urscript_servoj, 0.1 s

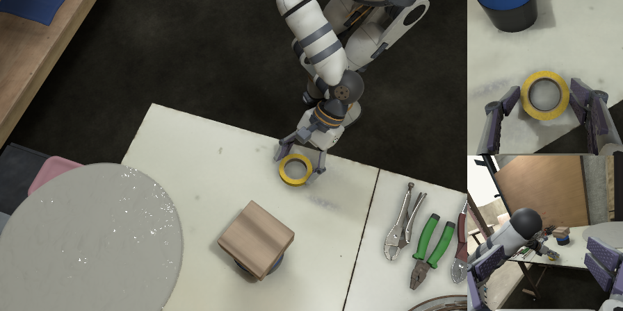R joints 144 59 96 144 63 17 74, 325 27 340, 30 95 -7, 90 -31 -30, 120. L joints 147 -16 -59 128 -59 60 -105, 424 435 27, 54 18 -82, 32 -95 0, 81. Torso joints 318. Camera 630 749 921, -9 -41 -91, -91 41 -10
servoj([2.5137, 1.0341, 1.6775, 2.5063, 1.1040, 0.2981, 1.2835]) # right
rq_move(0) # right
servoj([2.5569, -0.2743, -1.0380, 2.2265, -1.0253, 1.0487, -1.8349]) # left
rq_move(84) # left
set_torso([0.318])

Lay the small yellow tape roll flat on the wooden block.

rq_move(119) # left
